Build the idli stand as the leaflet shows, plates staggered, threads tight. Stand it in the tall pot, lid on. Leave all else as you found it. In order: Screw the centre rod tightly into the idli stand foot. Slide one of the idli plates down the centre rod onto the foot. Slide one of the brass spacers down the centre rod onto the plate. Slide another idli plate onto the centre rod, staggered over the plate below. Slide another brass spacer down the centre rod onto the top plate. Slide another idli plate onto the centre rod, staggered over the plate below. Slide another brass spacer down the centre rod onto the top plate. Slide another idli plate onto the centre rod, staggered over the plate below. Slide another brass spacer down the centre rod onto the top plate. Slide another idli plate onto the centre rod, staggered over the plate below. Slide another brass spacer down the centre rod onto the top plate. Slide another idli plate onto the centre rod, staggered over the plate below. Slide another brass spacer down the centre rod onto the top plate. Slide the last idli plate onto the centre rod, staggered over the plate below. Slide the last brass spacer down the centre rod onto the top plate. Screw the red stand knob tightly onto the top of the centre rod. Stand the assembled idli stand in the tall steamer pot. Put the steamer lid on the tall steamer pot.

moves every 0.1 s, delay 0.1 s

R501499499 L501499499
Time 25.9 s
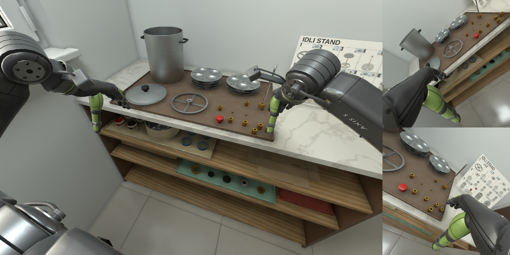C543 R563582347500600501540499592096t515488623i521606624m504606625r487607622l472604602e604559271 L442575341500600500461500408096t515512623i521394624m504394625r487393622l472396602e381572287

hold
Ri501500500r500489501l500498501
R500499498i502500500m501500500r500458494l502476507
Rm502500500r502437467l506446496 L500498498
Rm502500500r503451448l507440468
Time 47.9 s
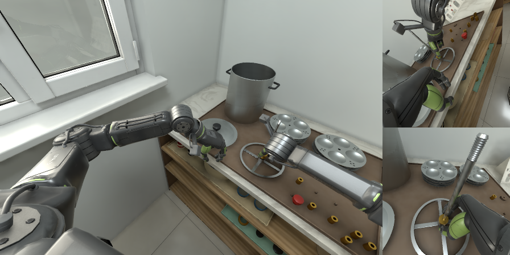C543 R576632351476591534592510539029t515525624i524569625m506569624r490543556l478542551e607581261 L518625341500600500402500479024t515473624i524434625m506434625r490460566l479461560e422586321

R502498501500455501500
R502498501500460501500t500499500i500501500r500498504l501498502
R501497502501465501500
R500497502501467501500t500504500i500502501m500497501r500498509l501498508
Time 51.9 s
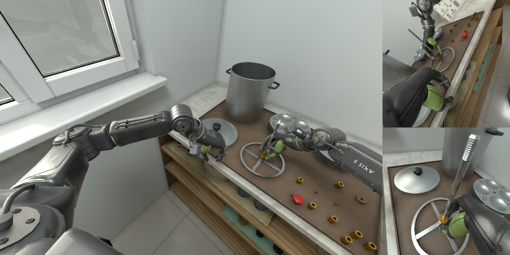C543 R576631352459591492503510599024t515528624i524567625m506566626r490540566l479539559e612574257 L518625340500600500402500479024t515473624i524434625m506434625r490460566l479461560e421586321

R499500497500512500500t501509498i499495499m500495498r500501498l500501498
R499500496500523499500t501513496i499493499m500492497r500500497l500500497e507495492
R499500495499529499500l501500497e505499493
R499500496499531500500i499493498m499491497r500500497l501500498
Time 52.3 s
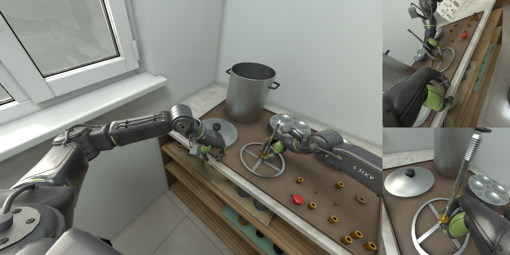C543 R576632351458591501525510596022t514530624i524567625m507566625r490540564l479539557e614573256 L518625340500600500402500479024t515473624i524434625m506434625r490460566l479461560e422586321

R499501496500533500500t502512497r500500497l501501498
R499500496500539499500r500500497l500500498
R498500496499543499500m500492497r500500497l500500498
R498500496500545500500
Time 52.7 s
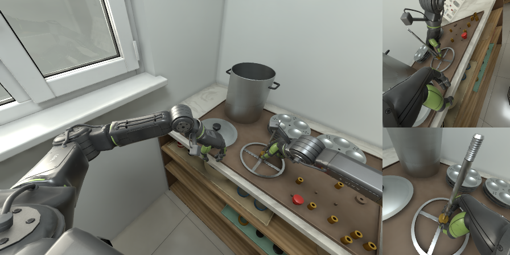C543 R576632351465591523571510569021t515529624i524566625m506565625r491540560l479539554e614575256 L518625341500600500402500479024t515473624i524434625m506434625r490460566l479461560e422586321

R498500497500545500500r499501497l500501498
R498499498500538500500
R499499498500528499500
R500499499499516500500t502514496m500494498r500501499l500501499
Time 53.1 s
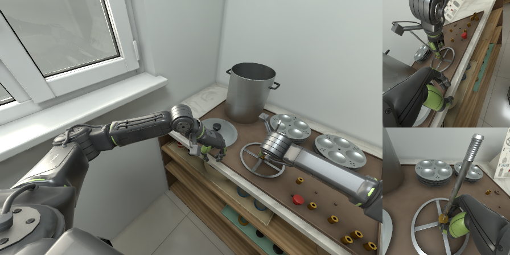C543 R576632351484591539598510517021t514529624i524566625m506565625r490540557l479540552e604579265 L518625341500600500402500479024t515473624i524434625m506434625r490460566l479461560e422586321

hold
hold
Rt502510497i499496499m500496498
R502499499t501503500i500499500m500499500
Rt500499500i500501500m500501500
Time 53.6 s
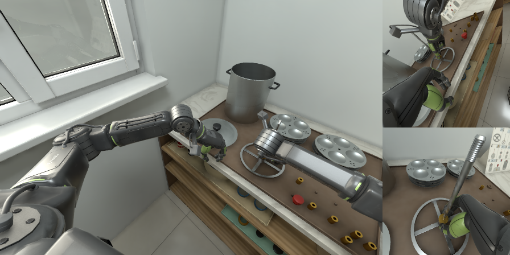C543 R575632351488591540599510507022t514528624i523566625m506564625r490541557l478541551e600580268 L518625341500600500402500479024t515473624i524434625m506434625r490460566l479461560e422586321

Rt500497500i500504500m500504500
Rt500497500i500504500m500505500
Ri500501500
hold
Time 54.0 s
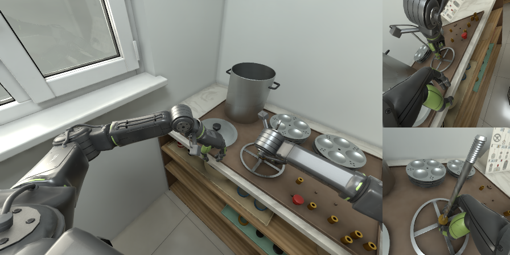C543 R576632351488591539599510507030t514524624i524570625m506569625r490541557l478541551e600580268 L518625341500600500402500479024t515473624i524434625m506434625r490460566l479461560e422586321

Ri500499500
R500498499501497500500
R501499499501487500500r500500501l500499501
R502499499500475500500t501499500i500501500m500501500r500499504l500499504
R503499500500464500500l500499503
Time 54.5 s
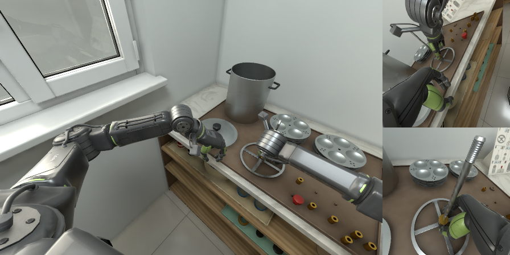C543 R576632351484591539598510516030t514524625i523569625m506570625r490541557l478541551e603579266 L518625341500600500402500479024t515473624i524434625m506434625r490460566l479461560e422586321

R503499501500457501500i500501500r500499506l501499505
R503499501500455501500l501499504
R502499501500455501500i500501500r500501503l501499504
R501498501500461501500r500500502l500500502
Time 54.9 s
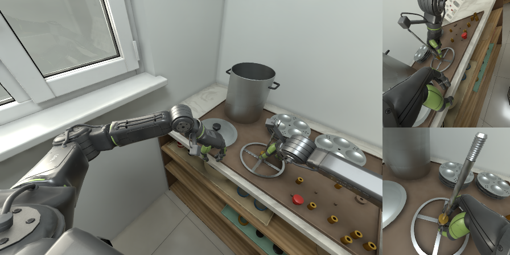C543 R576632351465591522571510569032t515523625i524570625m506570625r490540564l479539557e613575257 L518625341500600500402500479024t515473624i524434625m506434625r490460566l479461560e422586321

R501498502501467501500r500500502
R500498502501470501500t500506500i500496500m500495500
R500498502501471501500
R499498501501474500500t500505500i500496500m500495500
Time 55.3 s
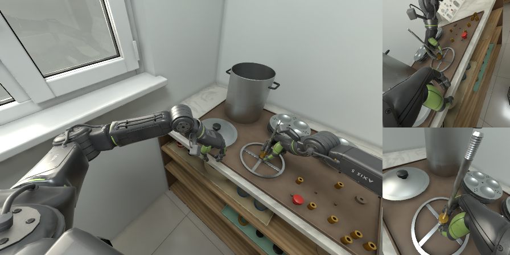C543 R576632351458591501526511596030t515524625i524569625m506569625r490540566l479539559e614572256 L518625341500600500402500479024t515473624i524434625m506434625r490460566l479461560e422586321

R498499499501484500500t500505500i500501500m500495500
R498499498501496500500t500503499i500499500m500499499
R499499497500511500500t501508497i499496499m500497498r500500498l500500499
R499500496499523500500t501513496i499493499m500494498r500500497l501500497
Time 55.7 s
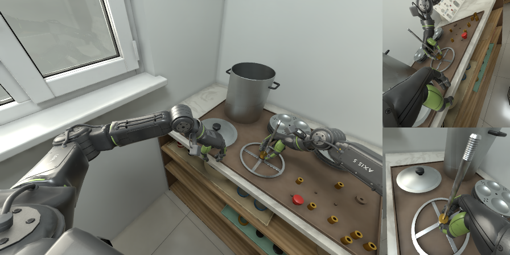C543 R576632352459591492502509600023t515528625i524568625m506566626r490540566l479539559e612574257 L518625340500600500402500479024t515473624i524434625m506434625r490460566l479461560e421586320

R499500496499529499500t501511497i499495499m500494498r500500497
R499500496500530499500m500493498r500500497l501501497e502499498
R499500496500531500500t503512497i499494498m500492497r500500497e499506499
R499500496500536500500r500500497l500500498e494509505
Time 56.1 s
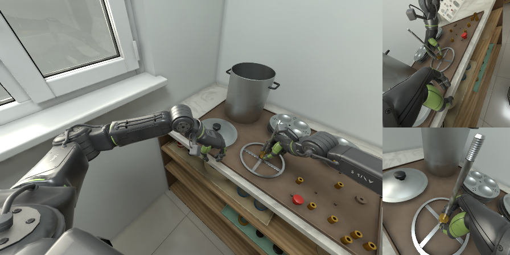C543 R576632351459591508540510591022t514530624i523567625m506566625r490540563l479540556e615571255 L518625341500600500402500479024t515473624i524434625m506434625r490460566l479461560e422586321

R499499496499541500500r500500497l500500498
R498499497500545500500l500500498
R498499498500547499500r500501497l500501498
R498499498500548500500
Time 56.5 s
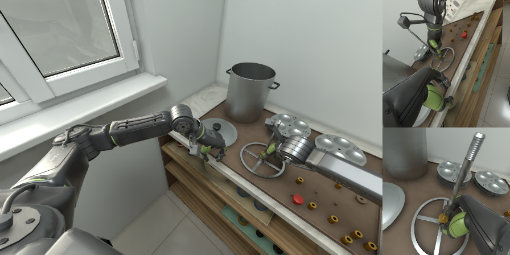C543 R576632351471591530585510552022t515529624i523566625m507565625r491540559l479540553e610575260 L518625341500600500402500479024t515473624i524434625m506434625r490460566l479461560e422586321

R498499498500548500500
R498499499499548500500t501514496r499501499l500501499e456496535
R497499499499548500500e452483537
R498498500500545499500
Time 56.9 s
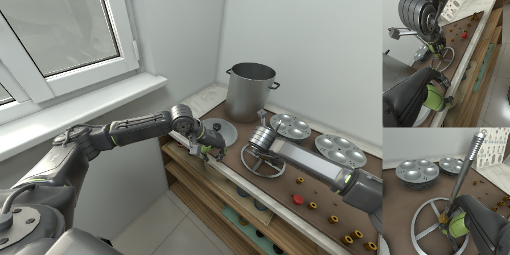C543 R575632351498591542598510483022t515529624i523566625m506565625r490541557l479541552e594577273 L518625341500600500402500479024t515473624i524434625m506434625r490460566l479461560e422586321

R499498500500540499500r500502499
R499498500500535500500
R499498499500527500500
R500498499500520500500
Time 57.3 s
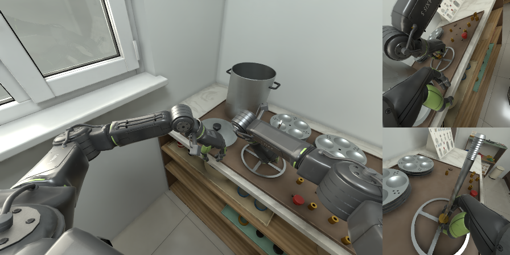C543 R575632351523591535570509429021t514529624i523566625m506565625r490543556l478542551e573575284 L518625340500600500402500479024t515473624i524434625m506434625r490460566l479461560e422586320

R500498499500517500500
R500498498500511500500
R501498497501504500500t503513496
R501498497501501500500
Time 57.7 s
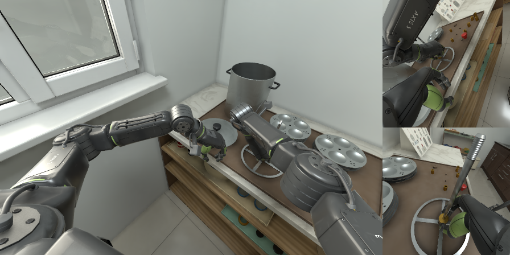C543 R575632351531591527550509414021t514529624i523566625m506565625r490543556l478542551e557573287 L518625340500600500402500479024t515473624i524434625m506434625r490460566l479461560e422586320

hold
hold
Rt503512497i500495499m499494498
Rt501505499i500498500m500497499
Rt500499500i500501500m500501500
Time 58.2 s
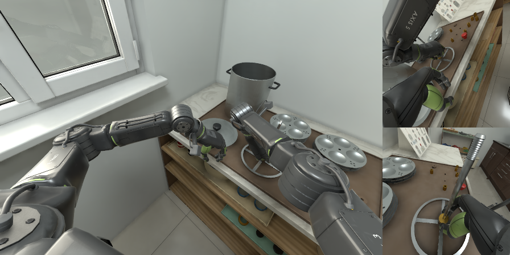C543 R575632351531591527549510413022t514529624i524566625m506566625r490543556l478542551e557573287 L518625340500600500402500479024t515473624i524434625m506434625r490460566l479461560e422586320

Rt500497500i500503500m500503500
Rt500497500i500503500m500504500
hold
Rt500498500i500499500r500499501l500499501
R501499497500495500500t501498500i500499500r500499502l500500503
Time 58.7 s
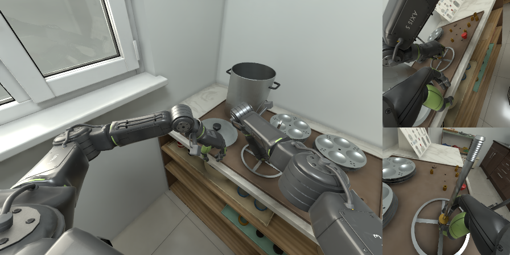C543 R575632351531591528549510413029t514526624i524570625m506569625r490543556l478542551e557573287 L518625340500600500402500479024t515473624i524434625m506434625r490460566l479461560e422586321

R501499497500488500500t501498500i500501500r500498506l500499504
R502499496500484500500i500501500r500499504
R502499496500482500500i500501500l501498504
R503500496500475500500r500498503
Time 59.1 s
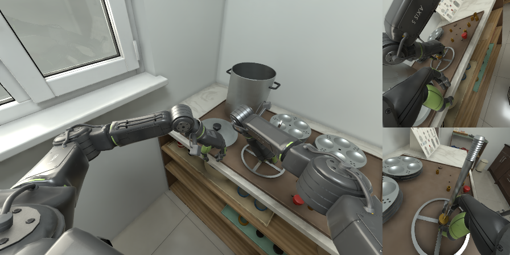C543 R575632351527591532562509422031t515524624i524570625m506570625r490541561l478541555e568574285 L518625340500600500402500479024t515473624i524434625m506434625r490460566l479461560e422586320

R503500497500467501500r500498503l501499503
R503499497500461501500r500499503
R503499498500454501500
R504499499500448501500r500501501l500500501e550492470
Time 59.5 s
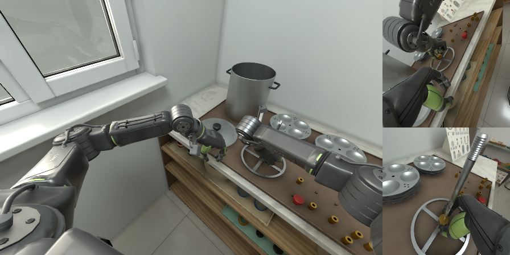C543 R576632351509591541591509459031t515524624i524570625m506570625r490539564l479539559e587573279 L518625340500600500402500479024t515473624i524434625m506434625r490460566l479461560e422586320

R504499499500446501500r500501501
R503499500500446501500r500501501
R502499501500448501500
R502499501500451501500
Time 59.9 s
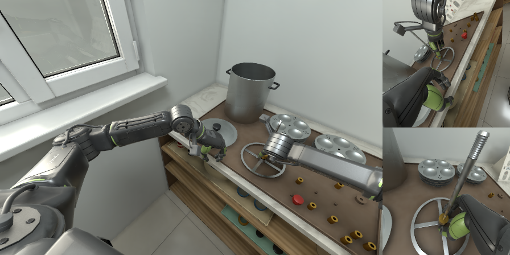C543 R576633351477591534592510537031t515524624i524570625m506570625r490540565l479539560e607569265 L518625341500600500402500479024t515473624i524434625m506434625r490460566l479461560e422586321

R502498502501458501500e514488486
R501498502501467502500
R500498502500472501500
R500498502500474500500
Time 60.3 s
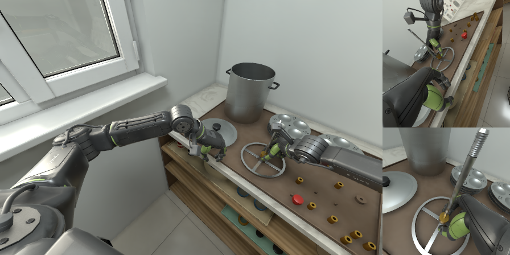C543 R576633351460591513552511585032t515524624i524571625m506570625r490540566l479539560e615564257 L518625341500600500402500479024t515473624i524434625m506434625r490460566l479461560e421586321

R500498502501474500500t500504500
R499498502501474501500
R499498501501476501500t500504500i500501500
R498499500501484500500t500503500
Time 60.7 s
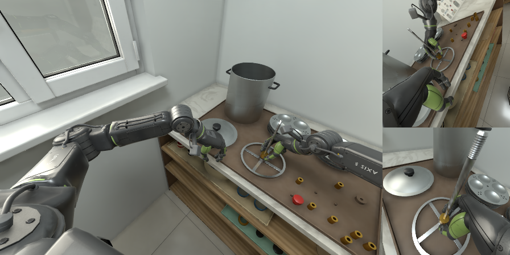C543 R576632352458591497515510598029t515526624i524570625m506570625r490540566l479539560e614566258 L518625341500600500402500479024t515473624i524434625m506434625r490460566l479461560e422586321

R499499498500495500500t500503500
R500499497500509500500t500499500
R500499497500520499500t500503499i500497499m500498499l500500499
R500499497500524499500t501509498i499494499m500495499r500500497l500500497e504486498
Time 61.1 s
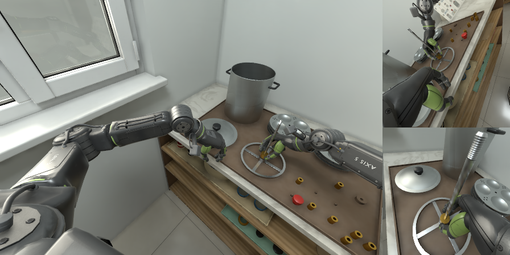C543 R576633351458591494508510599027t515528624i524571625m506570625r490540566l479539560e613567259 L518625340500600500402500479024t515473624i524434625m506434625r490460566l479461560e422586321

R499499496500525500500t501513497i499493499m500493498l501500497
R499499497500526500500t501510498i499496500m500495499r500500497
R499500497500526500500i500495499m500494498r500500497l501501497
R499500497499532500500t502510497m500493498
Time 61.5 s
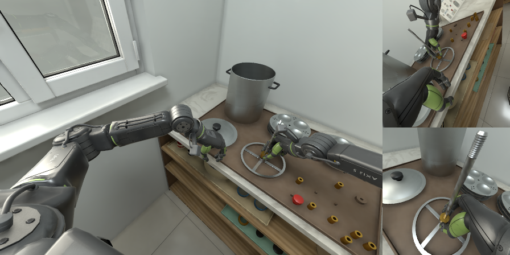C543 R576632351459591510543510590022t514531624i523568625m506569625r490540563l479539557e615562258 L518625341500600500402500479024t515473624i524434625m506434625r490460566l479461560e422586321

R499499497499538500500t502511497i499494499m499492498r500500497l500500498
R498499497500543499500r500500497l500500498
R498499497500546499500t502512497l500500498
R498499497500548499500m500494498r500501498l500501498
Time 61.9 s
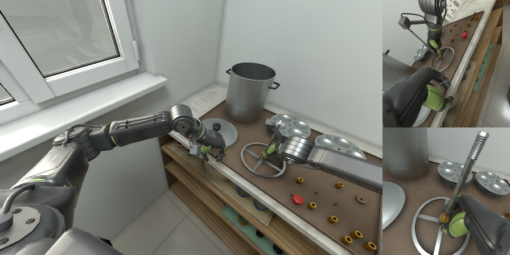C543 R576632351470591529584510554022t515531624i524567625m506567625r491540559l479540554e610565263 L518625341500600500402500479024t515473624i524434625m506434625r490460566l479461560e422586321

R498499497500548499500
R498499498500548499500
R498499498500548500500r499501499l500501499
R498498498500545500500
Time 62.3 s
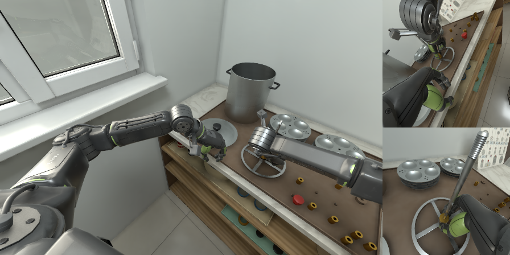C543 R575633351498591542598510485022t515530624i523567625m506567625r491541557l479541552e595570275 L518625341500600500402500479024t515473624i524434625m506434625r490460566l479461560e422586321

R498498499500540499500
R499498499500535499500t501513496r500501499
R499498499500527500500
R500498499500520500500
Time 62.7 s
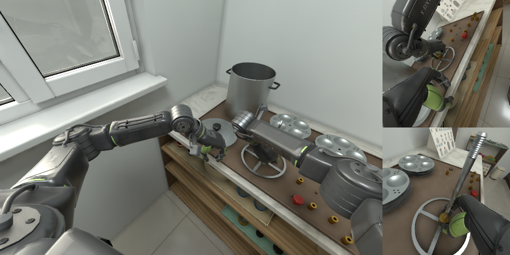C543 R575633351522591535571509430022t515531624i523567625m506567625r490542556l478541551e574573284 L518625340500600500402500479024t515473624i524434625m506434625r490460566l479461560e422586320

R500498499500517500500
R500498498501512500500
R500498497501505500500
hold
